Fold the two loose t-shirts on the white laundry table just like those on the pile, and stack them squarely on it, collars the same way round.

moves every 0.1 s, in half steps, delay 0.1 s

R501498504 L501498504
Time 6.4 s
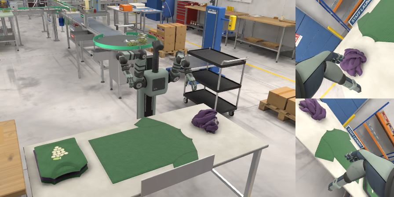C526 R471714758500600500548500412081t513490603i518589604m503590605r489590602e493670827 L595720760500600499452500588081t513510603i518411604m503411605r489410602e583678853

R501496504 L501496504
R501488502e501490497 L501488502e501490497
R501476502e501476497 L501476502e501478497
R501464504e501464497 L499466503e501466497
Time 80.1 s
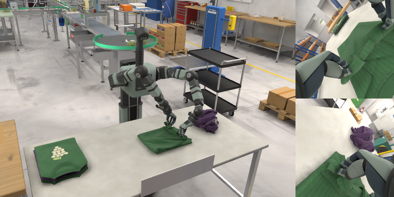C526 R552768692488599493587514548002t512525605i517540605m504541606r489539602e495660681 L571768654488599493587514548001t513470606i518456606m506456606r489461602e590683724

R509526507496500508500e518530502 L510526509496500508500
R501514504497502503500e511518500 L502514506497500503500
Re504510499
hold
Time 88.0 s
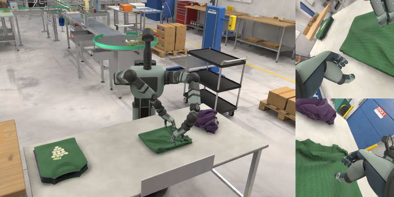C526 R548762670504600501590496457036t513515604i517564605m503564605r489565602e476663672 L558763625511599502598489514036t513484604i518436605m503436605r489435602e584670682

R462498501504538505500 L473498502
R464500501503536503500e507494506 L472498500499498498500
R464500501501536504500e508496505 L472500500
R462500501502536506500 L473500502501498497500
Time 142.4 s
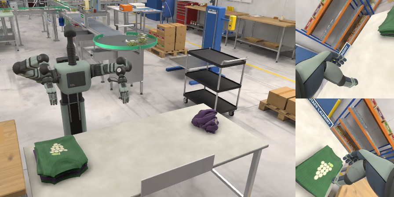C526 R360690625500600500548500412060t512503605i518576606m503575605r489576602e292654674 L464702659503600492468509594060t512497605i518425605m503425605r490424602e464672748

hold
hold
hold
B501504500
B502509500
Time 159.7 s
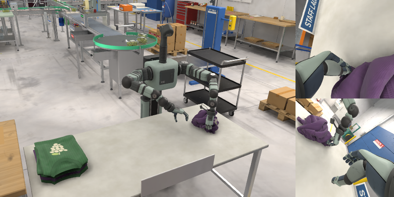C526 R569743665526597500597474501060t512503605i518576606m503575605r489576602e471682691 L625775691510594533526466590000t512465605i518460605m503462605r490462602e639698759

Li495517491
hold
Lt505471484
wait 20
L500498500t504476487i497513493m500506496r499497500
L499496498t502496497i499499499m499492500r499488501
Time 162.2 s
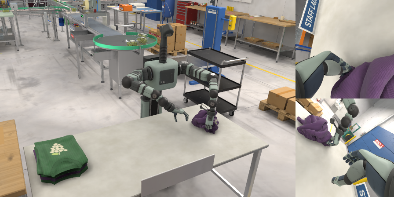C526 R569743665526597500597474501060t512503605i518576606m503575605r489576602e471682691 L625775691510594533526466590000t512460604i518462604m504462605r490462602e639698759

L499496496t501519501i500480502m499477501r498478501
L499496498t501526501i500475502m499474501r500474500
L497496499i500478501m499481501
L497496499t500517500i499486499m500489499r502490499
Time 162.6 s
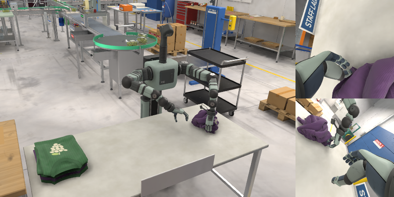C526 R569743665526597500597474501060t512503605i518576606m503575605r489576602e471682691 L624775690510594533527466590022t513476605i519442606m504440606r488439603e638698758

L499496496i499494499
L499496496
L499496498
L497496499
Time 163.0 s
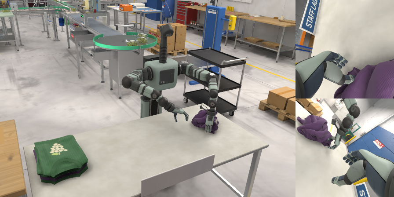C526 R569743665526597500597474502060t512503605i518576606m503575605r489576602e471682691 L624774689510594533526466590041t513487605i518434605m504434605r490433602e637698757

L497496499
L499496498
L500500500
L498506501
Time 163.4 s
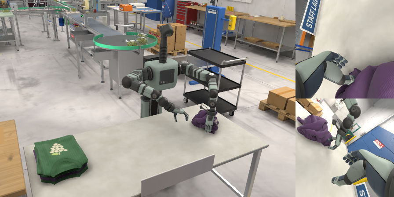C526 R569743665526597500597474502060t512503605i518576606m503575605r489576602e471682691 L624774688510594533526466590042t513488605i518433605m504433605r490433602e636697756

L499512503
L501514502
L501514502
L499514503
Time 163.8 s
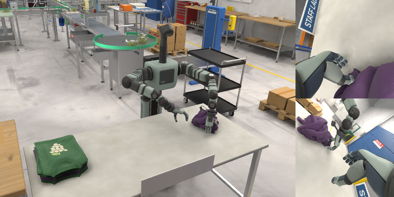C526 R569743665526597500597474501060t512503605i518576606m503575605r489576602e471682691 L624776688510594533526466590042t513488605i518433605m504433605r490433602e636698755

L499512503
L501510502
hold
hold
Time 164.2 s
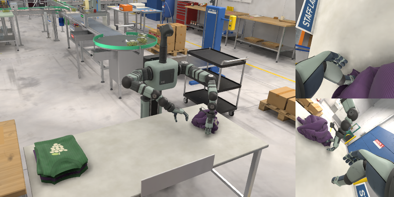C526 R569743665526597500597474501060t512503605i518576606m503575605r489576602e471682691 L624779688510594533526466590042t512488605i518433605m504433605r490433602e635700755

hold
hold
L501500508502500499500t500496500i500504500m500503500r500504500e495510498
L503504514t500494500i500505500m500505500r500505500
L504506516i500505500r500505500
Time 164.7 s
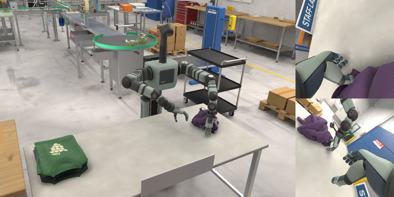C526 R569742665526597500597474501060t512503605i518576606m503575605r489576602e471682691 L624779688510594534526465590040t512487605i518435606m504435605r490435603e635700755

L502502512502500499500t500495500i500506500m500505500r500506500
L501500508504500499500t500495500i500506500m500505500r500506500
L500500506t500495500i500506500m500505500r500506500
L500500506502500499500t500495500i500506500m500505500r500506500
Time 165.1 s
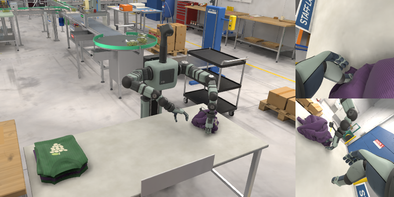C526 R569743665526597500597474501060t512503605i518576606m503575605r489576602e471682691 L624780690511593535526463589028t512482605i518442606m504441605r490442603e635701755

L501500508504500499500t500494500i500506500m500505500r500506500
L501502508t500494500i500506500m500505500r500506500
L501502508502500499500t500494500i500506500m500505500r500506500
L501502508503500501500t501494500i500506500m500505500r500506500
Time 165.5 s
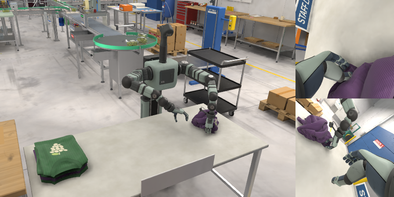C526 R569743665526597500597474502060t512503605i518576606m503575605r489576602e471682691 L625780691511592537526461588016t512476605i518449606m504447605r490449603e635701755

L501500508t501494500i500506500m500505500r500506499
L501500508502500499500t500493500i500507500m500505500r500506499
L501500508504500499500t500493499i500507499m500505500r500506500
L501502508504500499500t500493499i500507498m500505500
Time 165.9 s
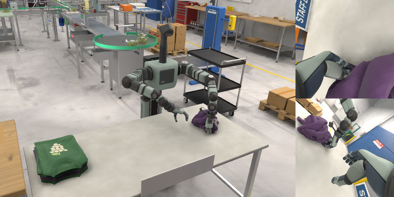C526 R569743665526597500597474502060t512503605i518576606m503575605r489576602e471682691 L625781692511591539526459588004t512470605i518455606m504453605r490456602e635701755

L501502508t500492499m500505500r500505500
Lt501493500m500505500
Lt501498499m500506499
Lt501489497i499506498m500503498
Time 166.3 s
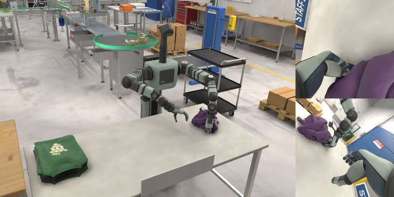C526 R569743665526597500597474501060t512503605i518576606m503575605r489576602e471682691 L625781693512591540526458587000t512469606i518458606m504457606r490461603e634701755

Lt503476491i498513495m500506496
Lt504465483i497518491m501509494r500501500
Lt505463481i497520490m501510494
hold
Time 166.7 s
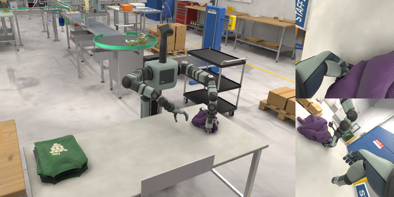C526 R569743665526597500597474501060t512503605i518576606m503575605r489576602e471682691 L625781693512591540526458587000t511467606i518460605m505457606r490461602e634701755

hold
Lt506467482
hold
hold
L501500504
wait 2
L500500504
hold
L498494501
L495486493494500502500
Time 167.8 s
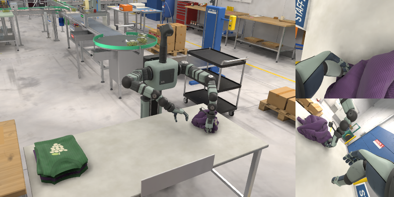C526 R569743665526597500597474502060t512503605i518576606m503575605r489576602e471682691 L625781693512591540526458587000t511466605i518462604m507457606r490462602e634701755

L491470488491500504500
L492452490488500502500
L497438493486498503500
L499436498484496504500
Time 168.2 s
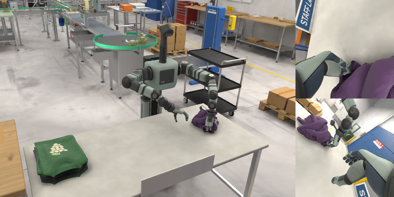C526 R569743664526597500597474501060t512503605i518576606m503575605r489576602e471682691 L624775690510593535526463589000t511466605i518462604m507457606r490462602e636698756

L501434502484494504500
L501436504484494504500
L503434501485496506500e525484527
L501436502487496505500e519488523
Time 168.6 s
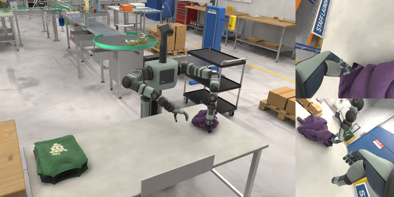C526 R569743665526597500597474502060t512503605i518576606m503575605r489576602e471682691 L624762689507597525524474594000t511466605i518462604m507457605r490462602e643693763

L501436502488496502500
L501434502488496502500
L500436504489496504500
L500436504491496504500
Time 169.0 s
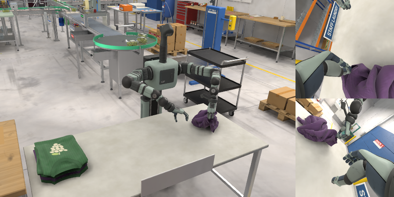C526 R569743665526597500597474501060t512503605i518576606m503575605r489576602e471682691 L624749689504599516522484596000t511466605i518465603m507457605r490462602e647689768

L501444504492496501500i498511493
L499454503492498501500
L499470503
L499486503
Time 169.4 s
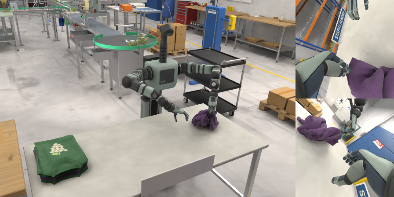C526 R569743665526597500597474502060t512503605i518576606m503575605r489576602e471682691 L624737689502600509520491598000t509463604i517466602m507454607r490462602e649684771

hold
hold
hold
hold
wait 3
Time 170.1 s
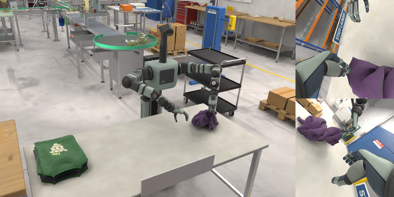C526 R569743665526597500597474501060t512503605i518576606m503575605r489576602e471682691 L624735689502600509520491598000t509463604i517466602m507454607r490462602e649683771

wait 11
R494492502501500497500 L502480506496500501500
R489486500500498496500 L504460509494498500500
R482476498500496494500 L503434514490498502500
R476470498500494494500 L503418518488498502500
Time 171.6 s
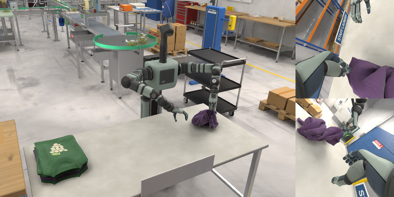C526 R568741664528596501596472502060t512503605i518576606m503575605r489576602e469682691 L625730690501600506519494598000t509463604i517467602m507454607r490462602e650681773

R473466497501496491500 L504408518488500502500
R476464498501496491500 L504408518488500502500
R478464498501494491500 L502408516486498503500e499452530
R478464498501494491500 L502410516486498503500
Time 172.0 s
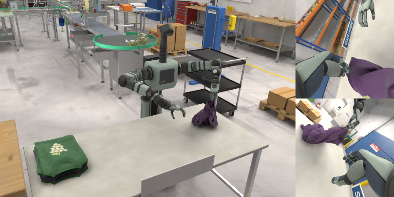C526 R563734663534594502594466506060t512503605i518576606m503575605r489576602e464681694 L625711693499600497519503598000t509463604i517467602m507454607r490462602e651674779

R478466498501494491500 L502410516488498502500
R478464498501496491500 L501408515488498502500e492456524
R480464499502496493500 L499408515488498502500
R480462499500494494500 L499408515487500500500
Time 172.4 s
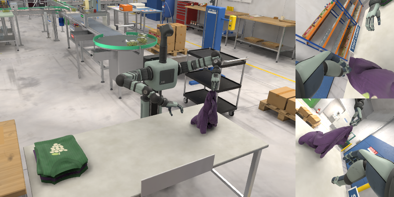C526 R558726662539592504591460509060t512503605i518576606m503575605r489576602e459681696 L626692695498599488517513598000t509463604i517467602m507454607r490462602e650665786

R481462501499494492500 L499410513487500500500
R483462500501496491500 L498410511486498503500
R483462500501496491500 L496410512486498503500e481460518
R484460502501494491500 L497410514488498502500
